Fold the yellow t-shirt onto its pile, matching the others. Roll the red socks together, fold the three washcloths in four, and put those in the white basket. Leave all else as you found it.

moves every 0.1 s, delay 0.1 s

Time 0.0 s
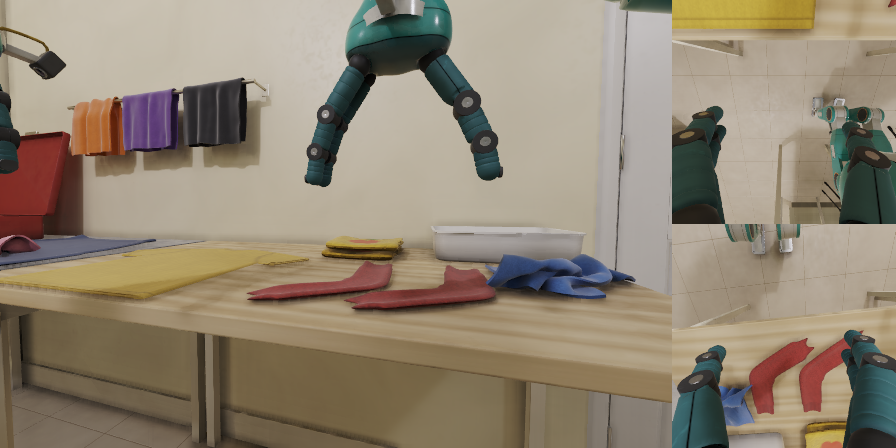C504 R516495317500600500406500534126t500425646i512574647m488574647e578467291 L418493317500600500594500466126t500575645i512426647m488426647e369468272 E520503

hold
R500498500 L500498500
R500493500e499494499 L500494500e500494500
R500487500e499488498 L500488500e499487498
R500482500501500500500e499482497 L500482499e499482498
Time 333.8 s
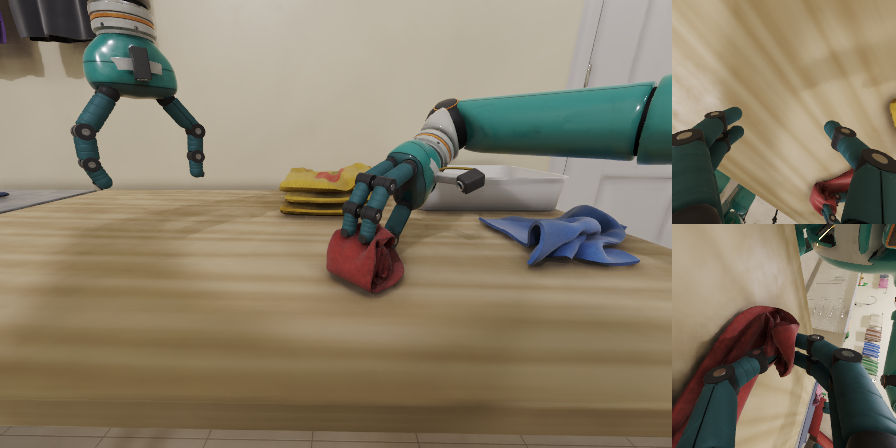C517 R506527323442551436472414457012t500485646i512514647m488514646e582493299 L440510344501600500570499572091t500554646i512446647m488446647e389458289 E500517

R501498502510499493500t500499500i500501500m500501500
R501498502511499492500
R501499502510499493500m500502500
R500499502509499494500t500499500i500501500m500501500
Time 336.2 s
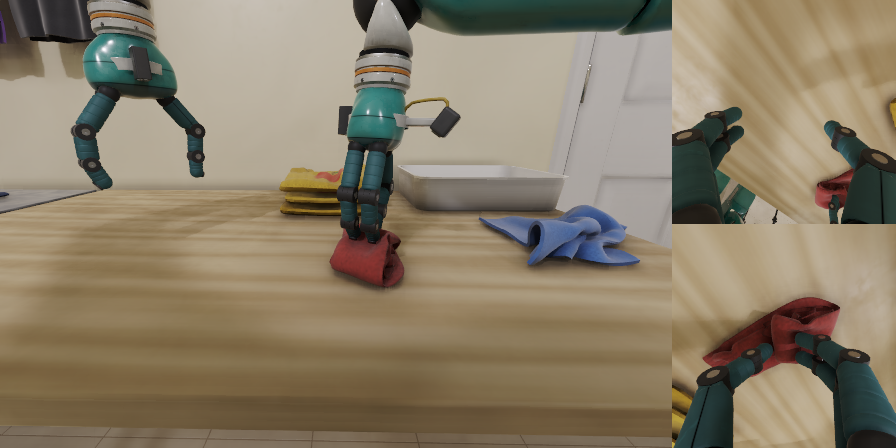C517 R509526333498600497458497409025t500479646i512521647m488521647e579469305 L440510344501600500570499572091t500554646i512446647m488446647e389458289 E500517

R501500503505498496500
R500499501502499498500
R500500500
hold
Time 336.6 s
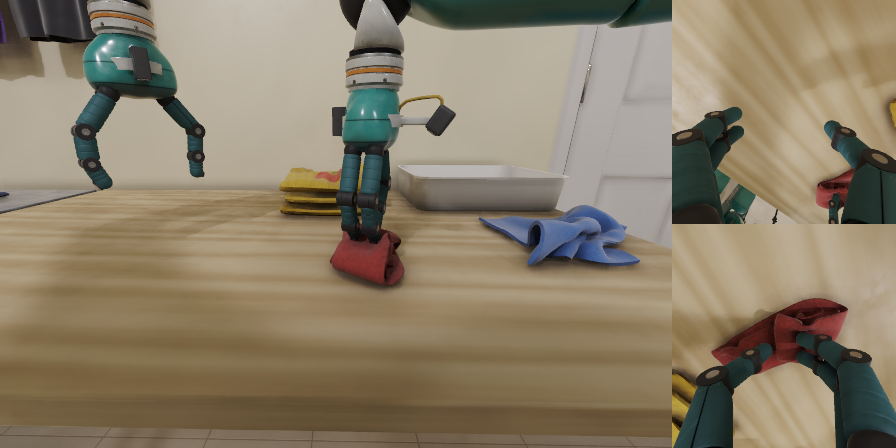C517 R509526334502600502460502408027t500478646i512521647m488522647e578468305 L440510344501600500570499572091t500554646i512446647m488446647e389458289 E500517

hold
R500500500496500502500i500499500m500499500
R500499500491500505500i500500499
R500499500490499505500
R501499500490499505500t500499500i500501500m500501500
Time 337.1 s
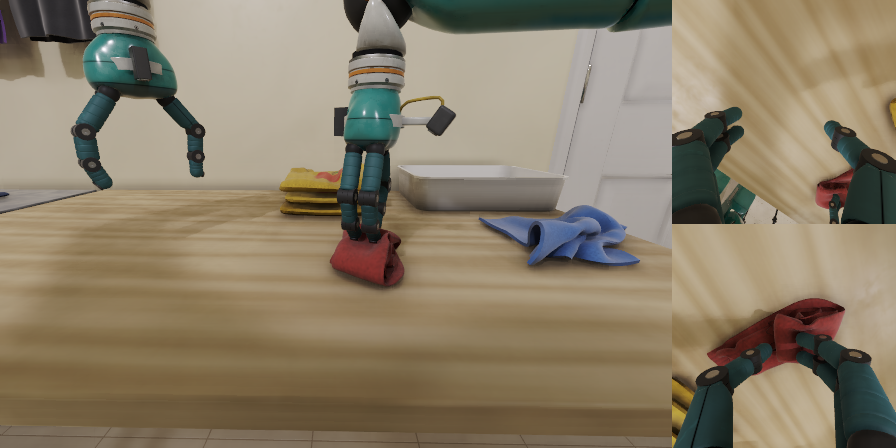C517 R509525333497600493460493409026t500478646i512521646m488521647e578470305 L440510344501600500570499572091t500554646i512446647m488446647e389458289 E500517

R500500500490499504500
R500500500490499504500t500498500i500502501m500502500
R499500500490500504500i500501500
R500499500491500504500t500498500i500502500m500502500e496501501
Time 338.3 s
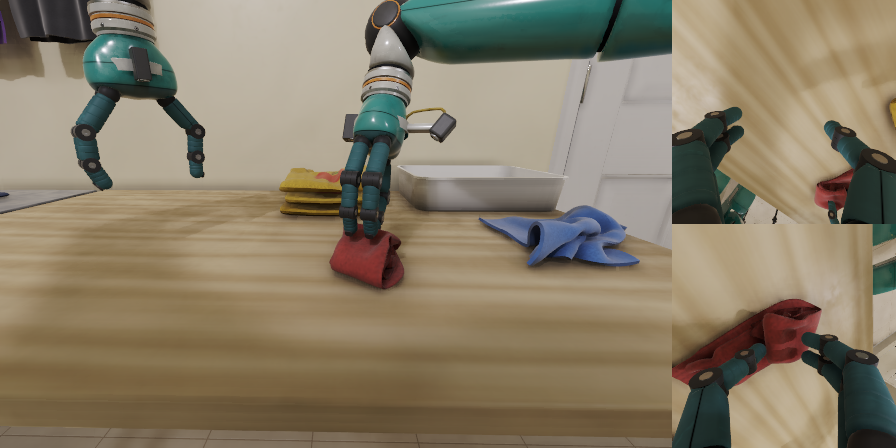C517 R508525331486593466465463414040t500471646i512528647m488528647e575474305 L440510344501600500570499572091t500554646i512446647m488446647e389458289 E500517

R499501497t500495500i500505500m500505500
R498501496t500497500i500503500m500503500
R498500496t500495500i500505500m500505500
R498500497i500503500m500503500
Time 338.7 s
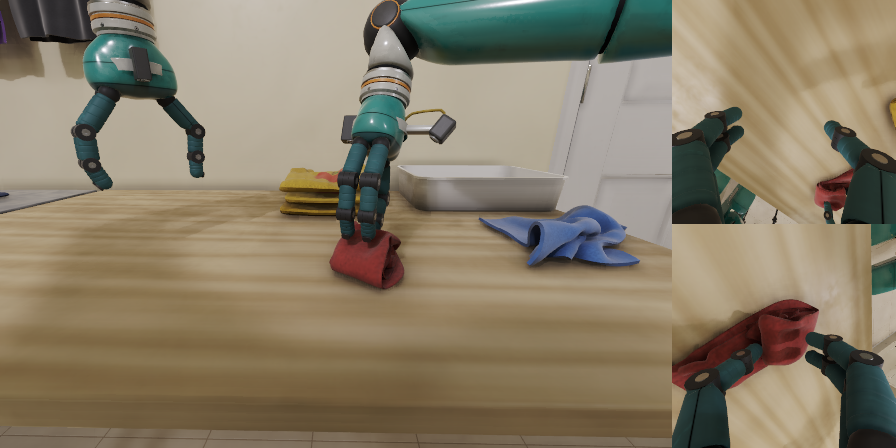C517 R507526330486593466465463414049t500466646i512532647m488532647e576474305 L440510344501600500570499572091t500554646i512446647m488446647e389458289 E500517

R499501497501500499500t500494500i500506500m500506500
R499501497t500497500i500503500m500503500
R498501497503500499500t500496500i500505500m500505500
R498502497505500499500t500497500
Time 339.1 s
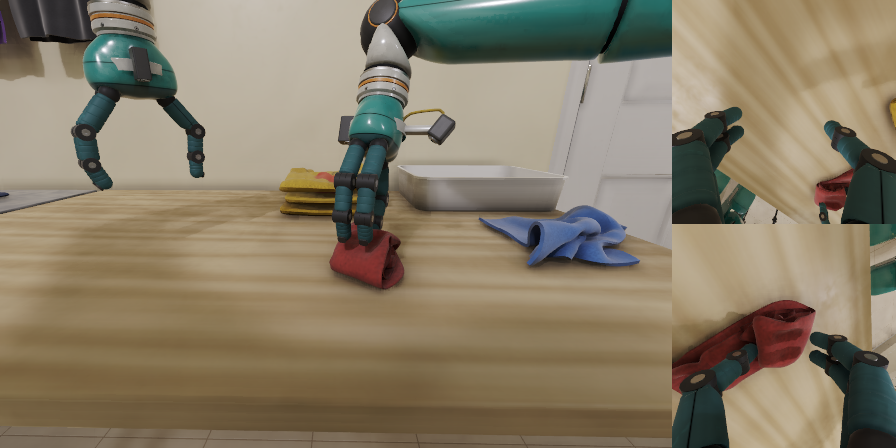C517 R507526328487594468464465413059t500461646i512537647m488537647e576474305 L440510344501600500570499572091t500554646i512446647m488446647e389458289 E500517

R499502497505500498500t500497500i500504500m500504500
R499502497505500497500t500496500i500504500m500504500
R499502498505500498500
R499502497505500498500t500496500i500503500m500503500
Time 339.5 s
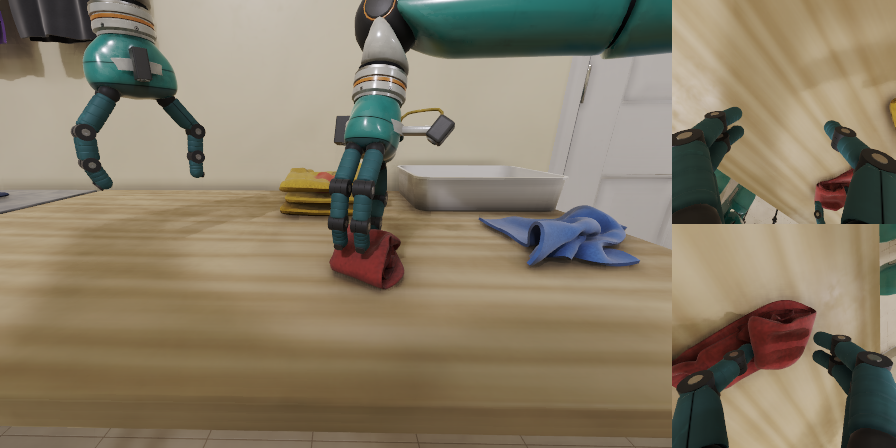C517 R506527327490596474464472411065t500458646i512541647m488541647e577473305 L440510344501600500570499572091t500554646i512446647m488446647e389458289 E500517

R499502497505500498500
R499502497505500498500t500497500i500503500m500503500
R499502497505500498500
R499502497505500498500t500497500i500504500m500504500
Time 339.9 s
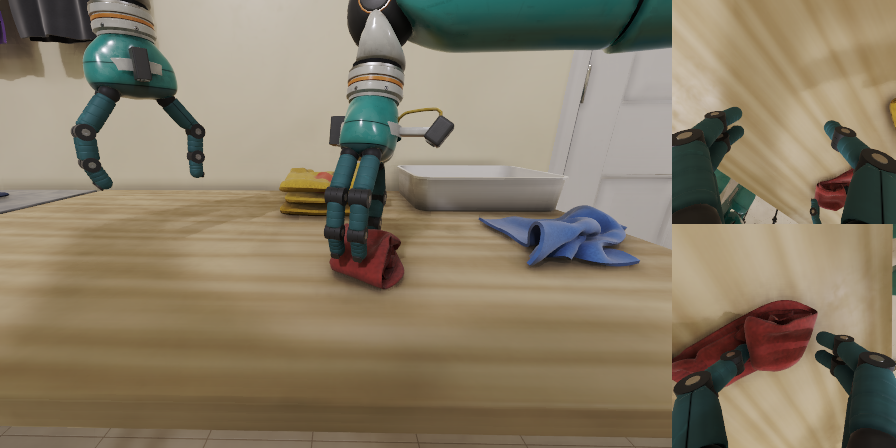C517 R506528326493598482463480409072t500455646i512544647m488544647e578473305 L440510344501600500570499572091t500554646i512446647m488446647e389458289 E500517

R498502497504500498500
R498502498504500498500i500502500m500502500
R499503498505500498500
R500503499506500498500t500501500i500499500
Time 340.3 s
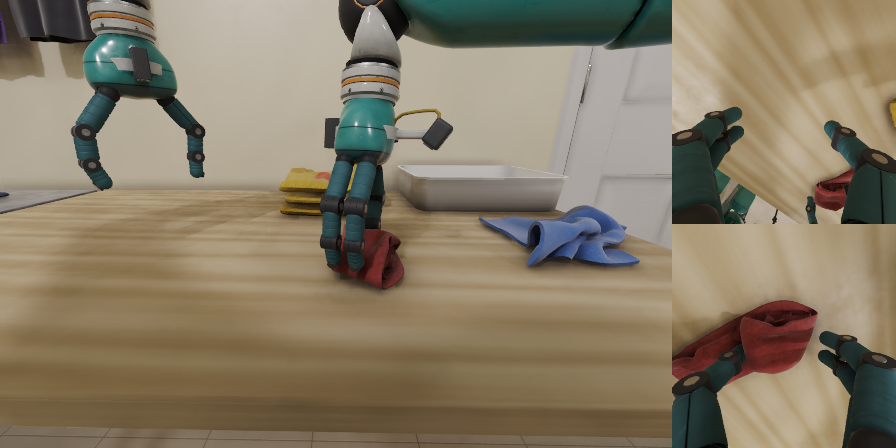C517 R505529325496599489463488408078t500452646i512547647m488547647e577472305 L440510344501600500570499572091t500554646i512446647m488446647e389458289 E500517

R500503499506500498500t500500499m500499500
R500502499506500498500e499495501
R499502499506500498500
R499503499506500498500m500500499
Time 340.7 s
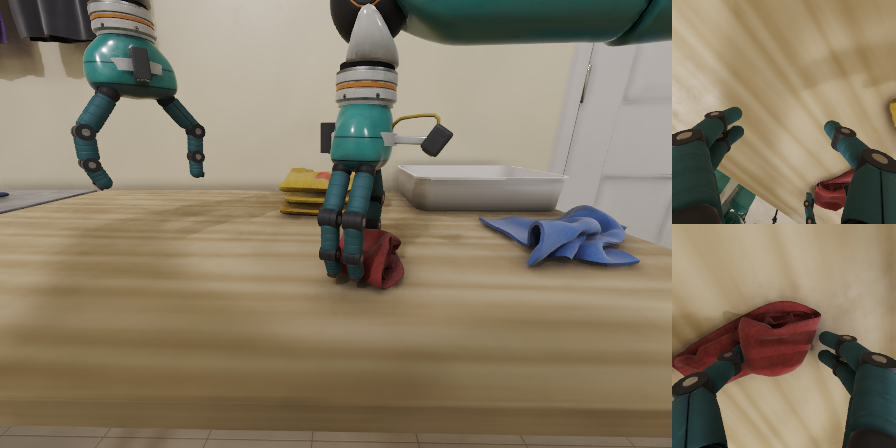C517 R505530325499600498462498407077t500452645i512546647m488547647e578471305 L440510344501600500570499572091t500554646i512446647m488446647e389458289 E500517

R500503499506500497500
R500503499505500497500t500501501
R499502500503500499500
hold
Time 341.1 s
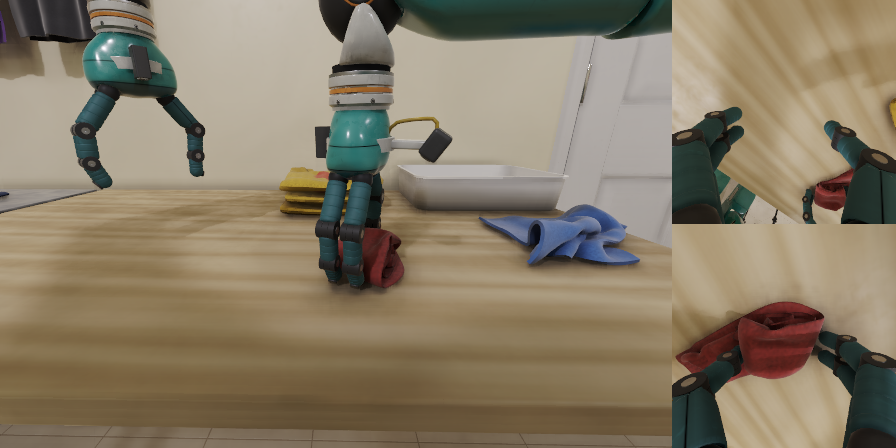C517 R505531325503600507463507408077t500452645i512546647m488546646e577470305 L440510344501600500570499572091t500554646i512446647m488446647e388457289 E500517

Rm500500501
hold
R501500500t500502500i500498500m500498501
R501500500500500499500m500496500
R501500500501500499500t500506500i500495500m500494500
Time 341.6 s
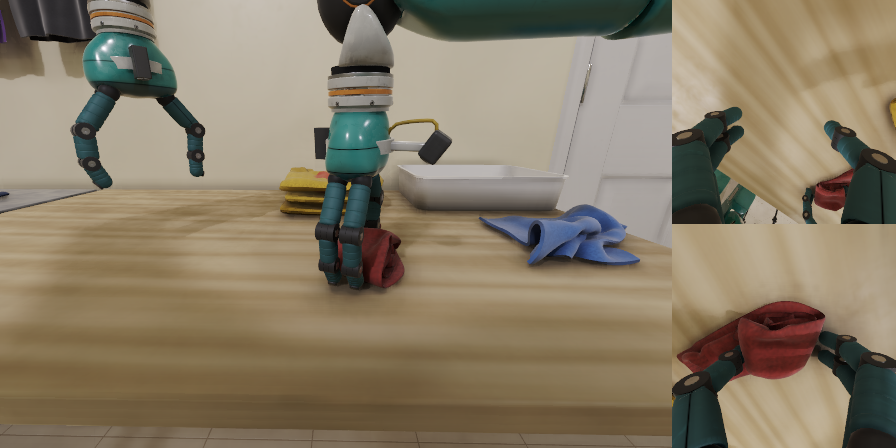C517 R505531325503600507462508408075t500454646i512546647m488546647e577470305 L440510344501600500570499572091t500554646i512446647m488446647e389457289 E500517

R501500501t500508499i500494499m500493499
R501500502501500499500t500509499i500492500m500493500
R501500502t500509498i500492499m500492499
R501500501t500509499i500491500m500492500
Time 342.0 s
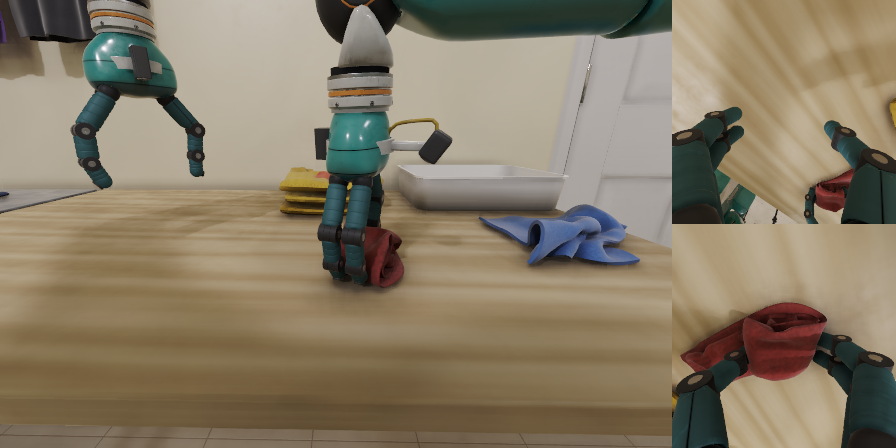C517 R506531325504600509463510408060t500462645i512539646m488539646e577470305 L440510344501600500570499572091t500554646i512446647m488446647e388457289 E500517

R501500501501500500500m500493499
R501500501i500495500m500495500
R501500501501500500500t500500501i500499500m500499500
R501500501501500499500t500498501i500501500
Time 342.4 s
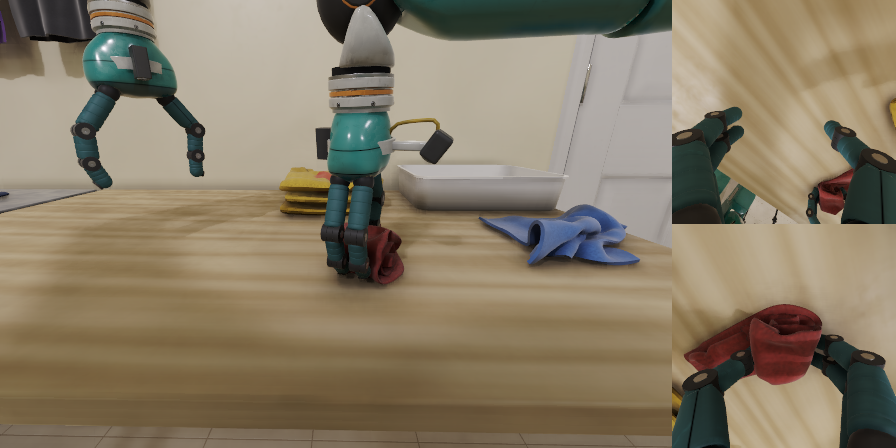C517 R506531326504599510463511408045t500469644i512532646m488531646e577470305 L440510344501600500570499572091t500554646i512446647m488446647e389457289 E500517

R501500501501500499500t500496501m500503501
R500500502t500499500i500499500m500500501
hold
R501500501t500503500m500498500
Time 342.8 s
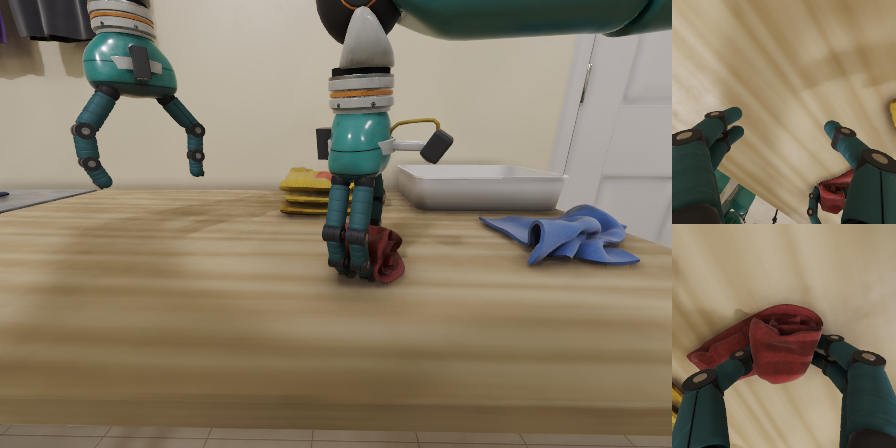C517 R506531327505599511463512408049t500466645i512532646m488533647e577469305 L440510344501600500570499572091t500554646i512446647m488446647e389457289 E500517

R501500501t500506499i500496500m500495499
R501499501t500510498i500494499m500493498
R501499502t500509498i500493499m500493498
Rt500507499i500494499m500494499
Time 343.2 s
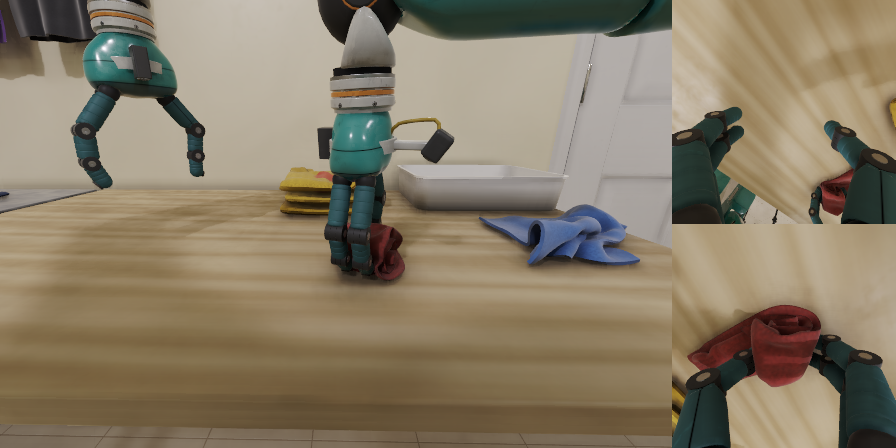C517 R507531327505599511463512408037t500473644i512528646m488527646e577469305 L440510344501600500570499572091t500554646i512446647m488446647e389457289 E500517

R501500501t500505500i500495500m500495500
R501499501499500501500t500505500i500495500m500495500
R501499502497500502500t500504500i500495500m500495500
R501499502495500502500t500504499i500495499m500495499
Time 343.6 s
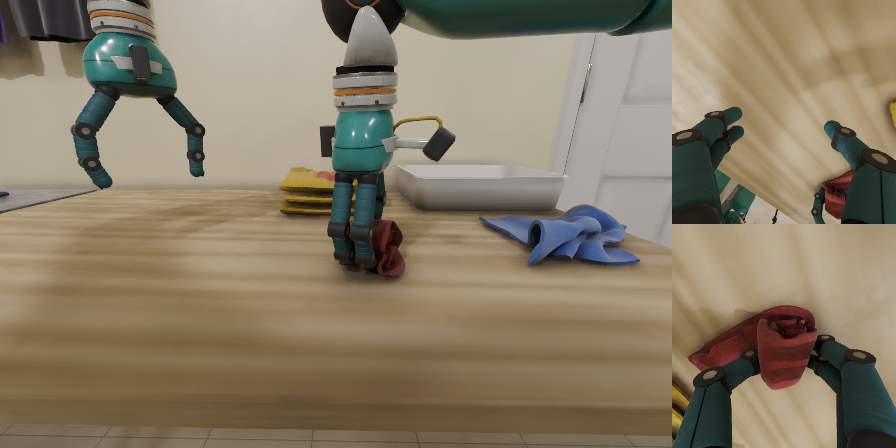C517 R507531328504599510463511408025t500480644i512522645m488521645e577469305 L440510344501600500570499572091t500554646i512446647m488446647e389457289 E500517

R501498502494499502500t500504499i500495499m500496499
R501498502493499503500t500504500m500496500
R501498503493499503500t500503500i500497500
R501499503492499503500t500503500i500497500m500497500
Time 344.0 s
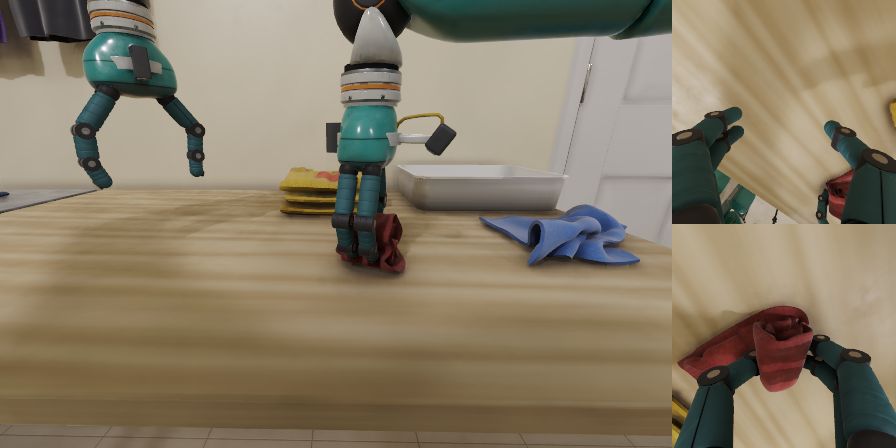C517 R508530328500600500463500407016t500484643i512518645m488517645e578470305 L440510344501600500570499572091t500554646i512446647m488446647e389457289 E500517

R501499502491499504500t500503500i500497500m500497500
R501499502492499504500t500503500i500497500m500497500
R501499502495499502500t500503500i500497500m500497500
R500499501i500497500m500497500
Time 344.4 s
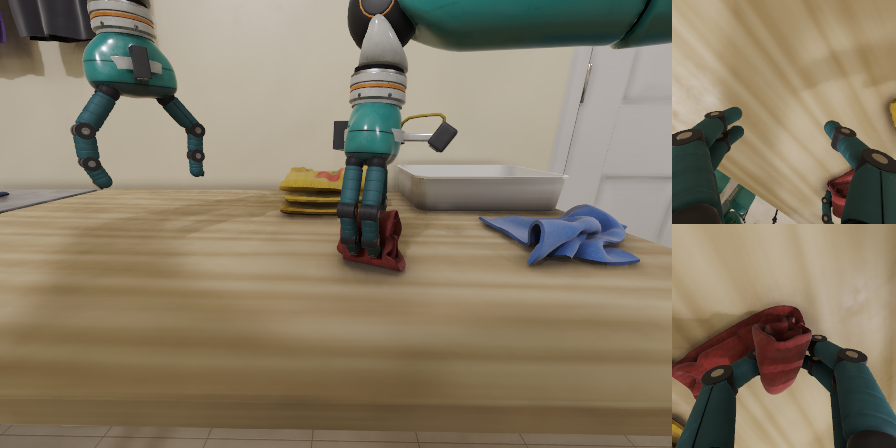C517 R508529329495599488465487407011t500487643i512515645m488514645e579472305 L440510344501600500570499572091t500554646i512446647m488446647e389457289 E500517

Rt500501500i500498500m500498500
Rt500500501i500500501m500499500
Rt500499501
Rt500499501m500500501
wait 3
Rt500499500
R499499501501500500500t500497501i500502501m500502500
R499499502501499500500t500492501i500506501m500506500
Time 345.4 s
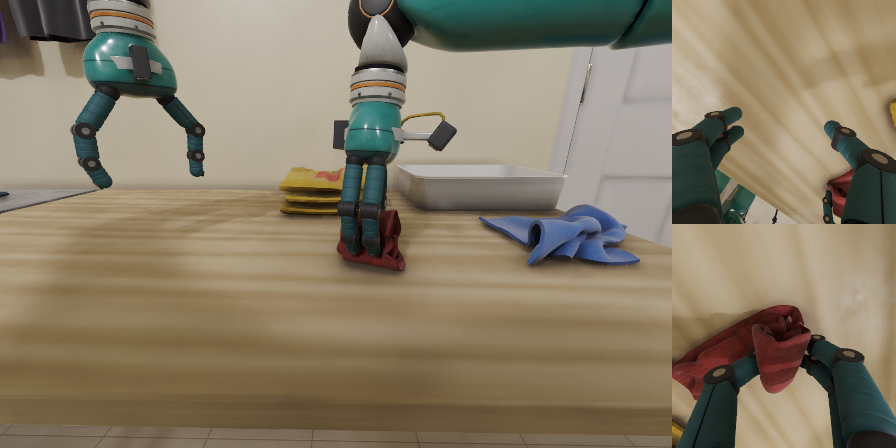C517 R508529329495599487465487407012t500486645i512515646m488514647e578472305 L440510344501600500570499572091t500554646i512446647m488446647e389457289 E500517

R500499502t500495500i500504500m500505500
R501499502501499500500t500492500i500508500m500508500
R501499502501499500500t500497500i500503500m500503500
R501499503501499500500t500493500i500507500m500506500
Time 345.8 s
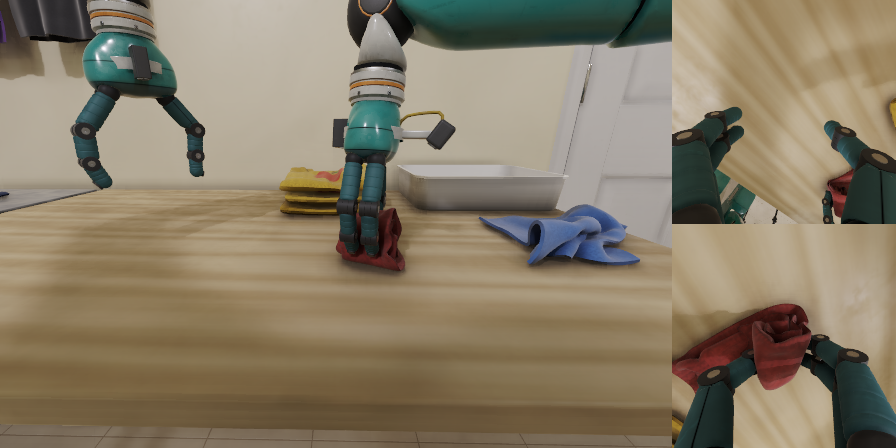C517 R508529330495599489467488407023t500479645i512520647m488520647e578471305 L440510344501600500570499572091t500554646i512446647m488446647e389457289 E500517

Rt500497500i500503500
R500499502500499500500t500495500i500505500m500506500
R500499503499499500500m500504500
R500499503499499501500t500496500i500504500m500504500
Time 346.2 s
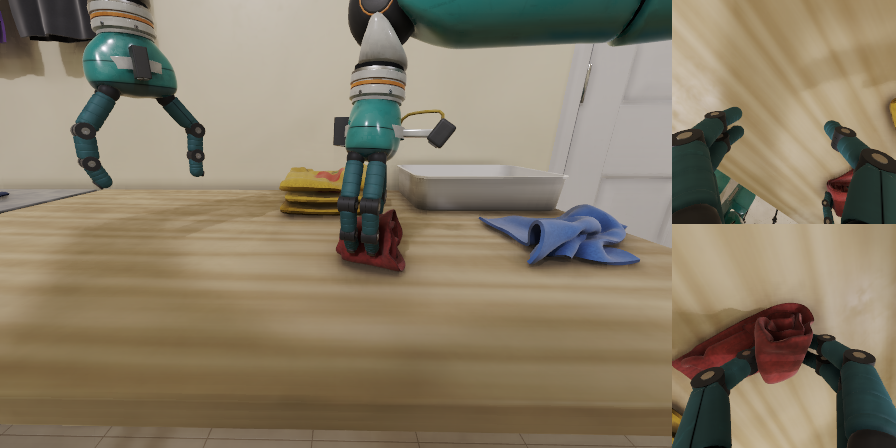C517 R508528331496599489468489406034t500474646i512525647m488525647e578471305 L440510344501600500570499572091t500554646i512446647m488446647e389457289 E500517

R500499502499499501500t500497500i500504500m500503500
R501499502499499500500t500496500m500503500
R500499502499498500500i500503500m500503500
R500499503499498501500t500497500i500503500m500503500
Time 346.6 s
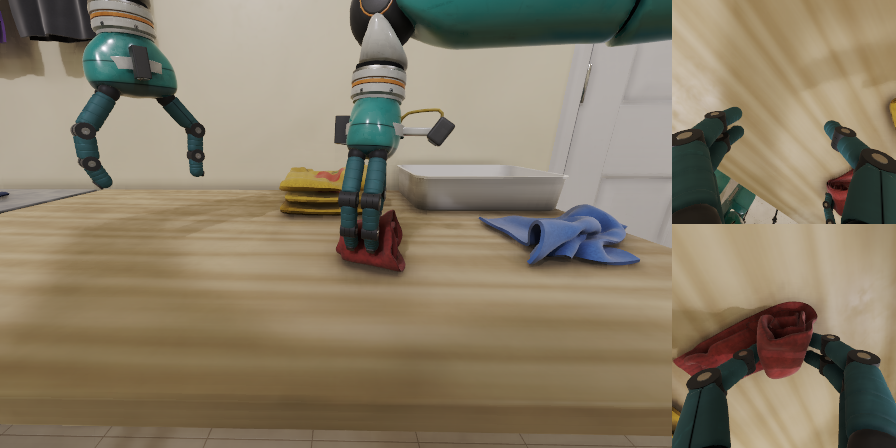C517 R508528332495599488469487406043t500470646i512529647m488529647e577471305 L440510344501600500570499572091t500554646i512446647m488446647e389457289 E500517

R500499503499499501500t500497500i500504500m500503500
R501499502t500497500m500503500
R500498502499499501500t500497500i500503500m500503500
R500498504498499501500
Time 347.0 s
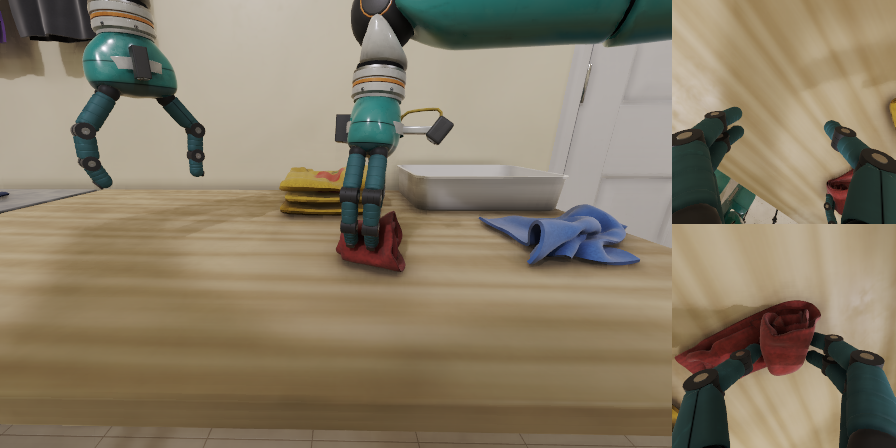C517 R508527333494599486471485405049t500466646i512533647m488533647e577471305 L440510344501600500570499572091t500554646i512446647m488446647e389457289 E500517

R500498504498498501500t500498500i500502500m500502500
R501497504499498501500
R501497504499498501500t500498500i500502500m500502500
R501497504499498500500
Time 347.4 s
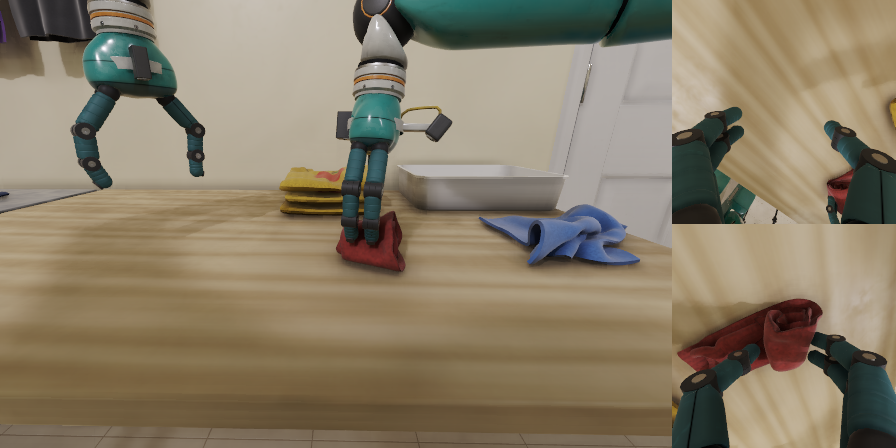C517 R508526335493598484474483405054t500464646i512535647m488535647e576471305 L440510344501600500570499572091t500554646i512446647m488446647e389457289 E500517

R500497504499498500500
hold
hold
hold
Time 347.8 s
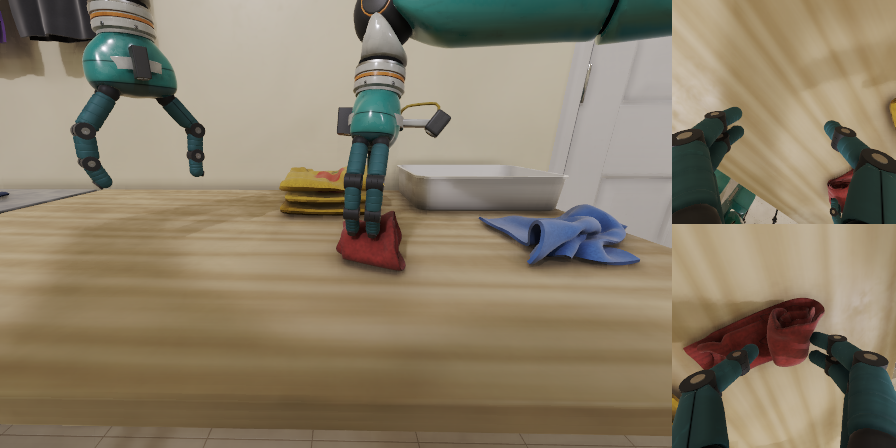C517 R508525336493598482477481405056t500463645i512536647m488536647e575471306 L440510344501600500570499572091t500554646i512446647m488446647e389457289 E500517

hold
R500499502501499498500t500501500i500499500m500499500
R500498504501498496500e492492502
R500497504501498496500t500504499i500497499m500497499
R501497503502498498500t500501500i500499500m500499500
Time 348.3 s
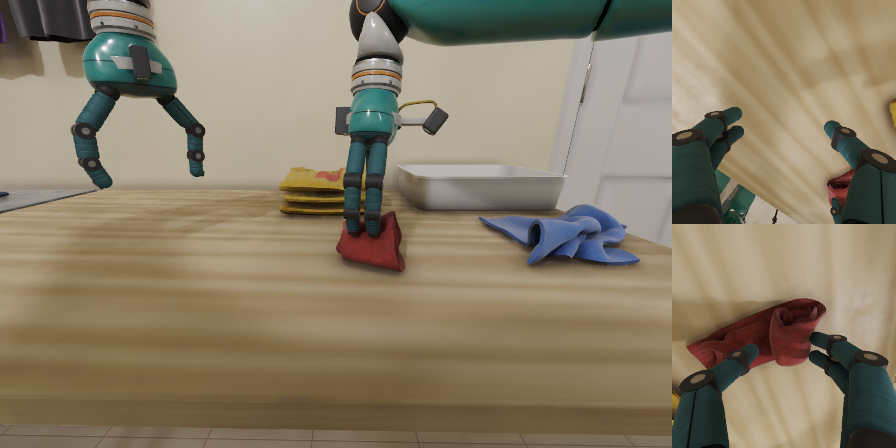C517 R508525337496598483477482404056t500463646i512536647m488536647e573469306 L440510344501600500570499572091t500554646i512446647m488446647e388457289 E500517

R501497504503498500500t500504500i500497500m500497500
R501497504503498501500t500500501i500499500m500500501
R501497504502498500500
R501498504502498500500t500499500
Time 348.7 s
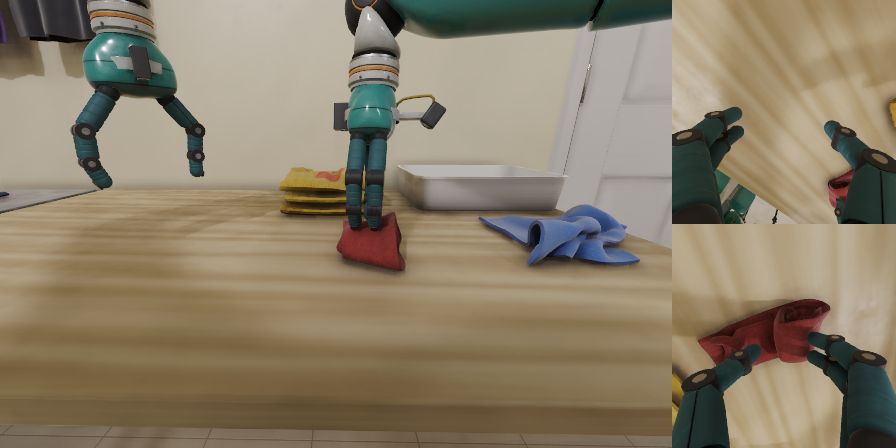C517 R509524339498599486480486403050t500466645i512534647m488533647e573468306 L440510344501600500570499572091t500554646i512446647m488446647e389457289 E500517

R500498504502498500500
R501499504503499500500m500500499
R501499504503499500500
R500499504503499499500
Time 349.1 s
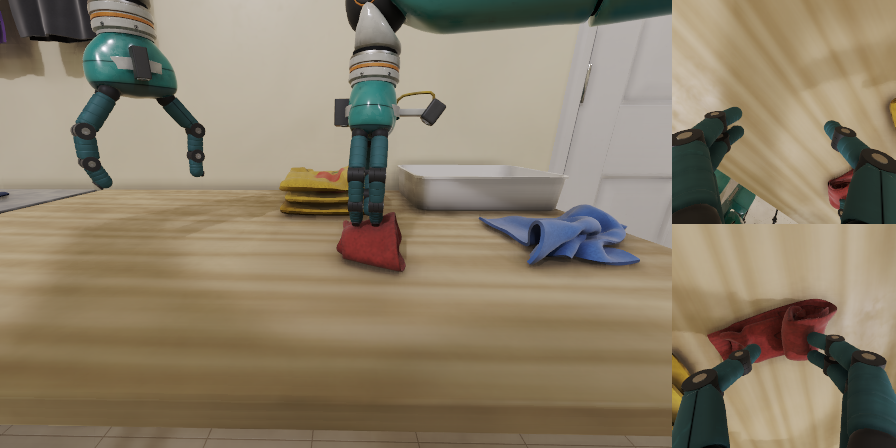C517 R509523341498599490483490402051t500465646i512533646m488534647e573467306 L440510344501600500570499572091t500554646i512446647m488446647e389457289 E500517

R500499505503499499500
R500499505503500500500
R500499505503500500500
R500499504503499500500
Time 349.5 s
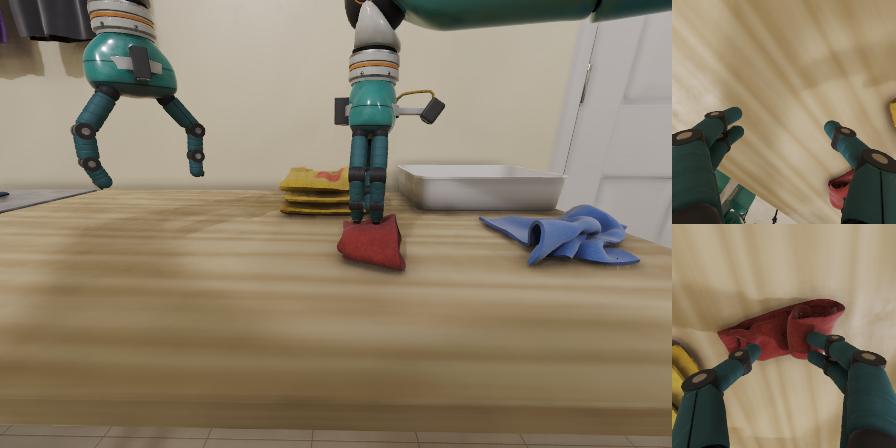C517 R509522343499600494484494402051t500465645i512533646m488534646e573466306 L440510344501600500570499572091t500554646i512446647m488446647e389457289 E500517

R500499504503499500500
R501499505503499500500m500499500
R501499504503499499500
R500500504504499499500
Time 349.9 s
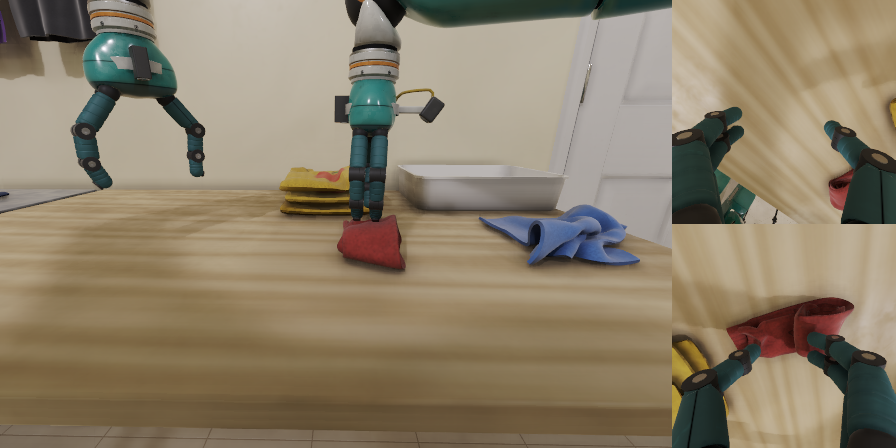C517 R510522345499600499485499401051t500465645i512533646m488534646e573466306 L440510344501600500570499572091t500554646i512446647m488446647e389457289 E500517

R500500504504499500500
R500500504504500500500
R500500504504500499500
R501500505505499499500
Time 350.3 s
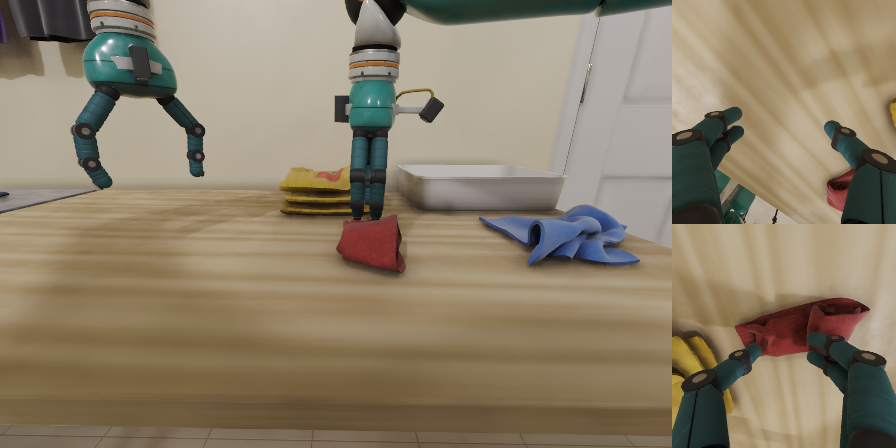C517 R510522347500600505486505401051t500465645i512533646m488533646e574465306 L440510344501600500570499572091t500554646i512446647m488446647e389457289 E500517

R500500504505499500500
R500500504504499500500
R501500504504499499500
R501499504504500499500
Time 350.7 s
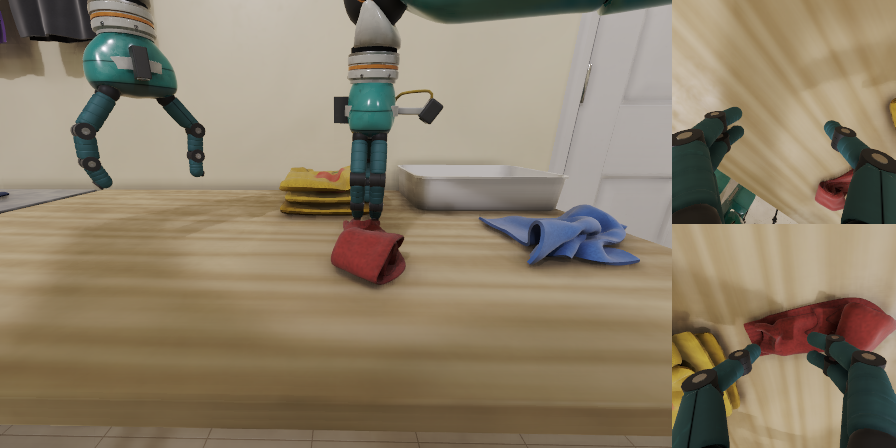C517 R510522349501599511488511401051t500465645i512533646m488533646e575465306 L440510344501600500570499572091t500554646i512446647m488446647e389457289 E500517

hold
R500500501501500500500
hold
hold
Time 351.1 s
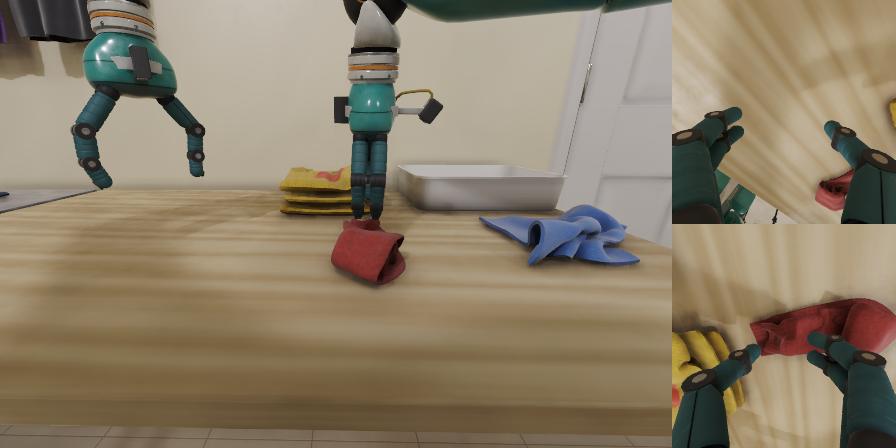C517 R510522350501599515488515402051t500465645i512533646m488533646e575465306 L440510344501600500570499572091t500554646i512446647m488446647e389457289 E500517

hold
R500498498497501499500m500501500
R501496496494502499500
R502495495493502500500
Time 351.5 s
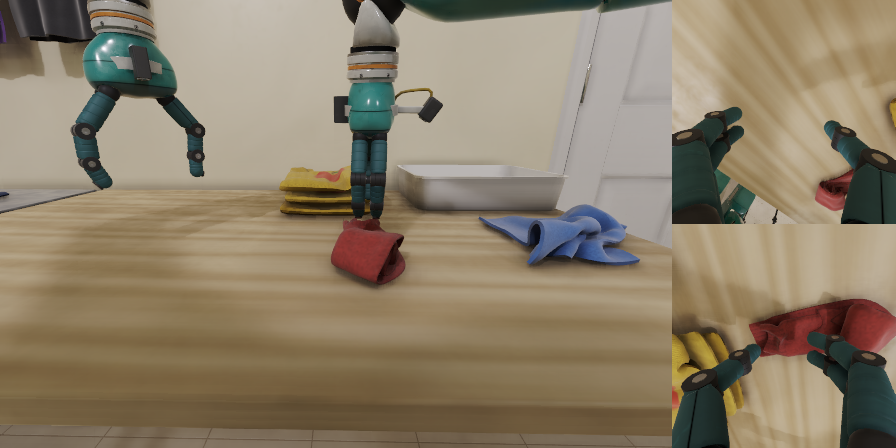C517 R510521349503599511486511402051t500465645i512533646m488534646e574464306 L440510344501600500570499572091t500554646i512446647m488446647e388457289 E500517

R502495496493502501500t500499500i500501500
R502495496493502502500
R502496495494502502500i500502500m500501500
R502498494496502502500t500499500
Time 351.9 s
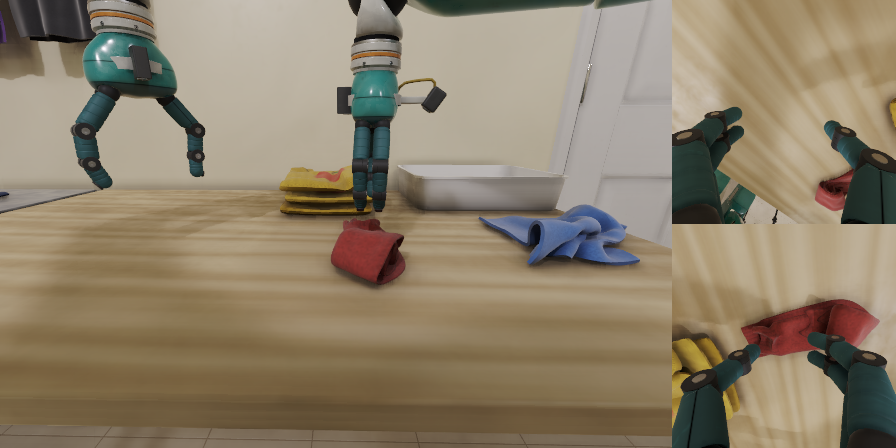C517 R511519347501600502484502401052t500465645i512534646m488534646e573464306 L440510344501600500570499572091t500554646i512446647m488446647e389457289 E500517

R501500493497502501500t500498500i500502500m500502500
R500501492497502501500
R499501492498502501500
R500501493498502500500t500499500i500501500
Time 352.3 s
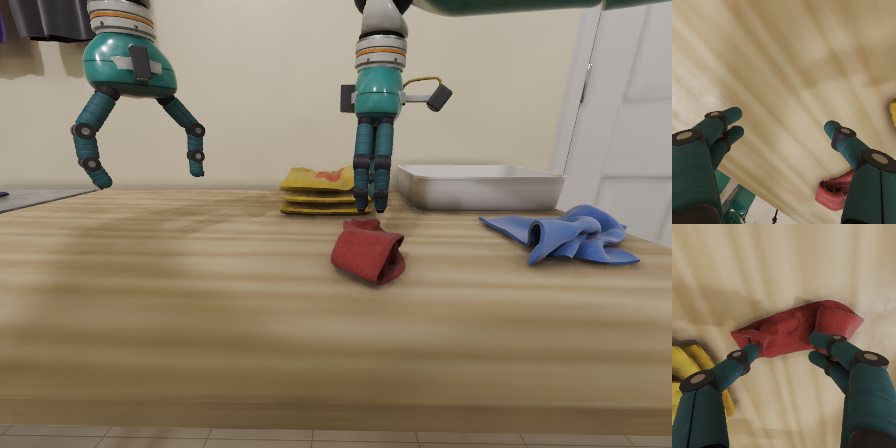C517 R511519344499600497481497402055t500463645i512536646m488536646e575465306 L440510344501600500570499572091t500554646i512446647m488446647e389457289 E500517

R500501493498502500500t500499500i500502500m500502500
R500501492497502501500e503498499
R500501492497502501500t500498500
R500501492498502500500
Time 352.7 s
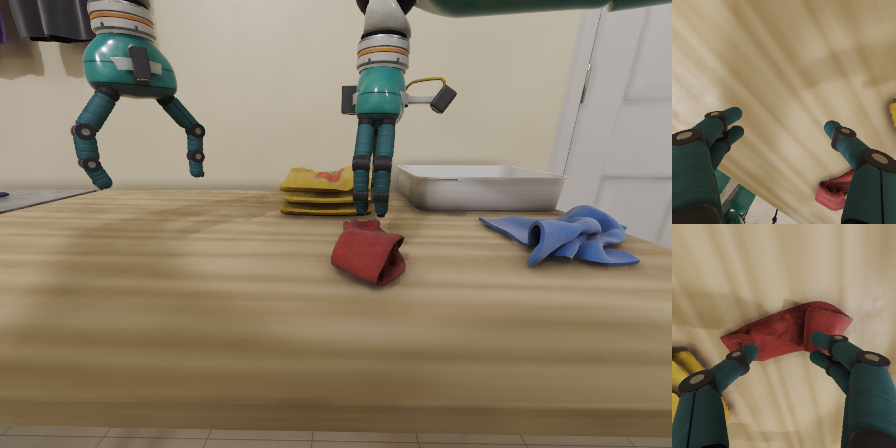C517 R511519341498600494477493403057t500462645i512537646m488537646e576465306 L440510344501600500570499572091t500554646i512446647m488446647e389458289 E500517

R500501492498502500500t500498500i500502500m500502500
R500500493498502501500
R500501492498502501500t500498500i500503500m500503500
R500503493498502500500t500498500
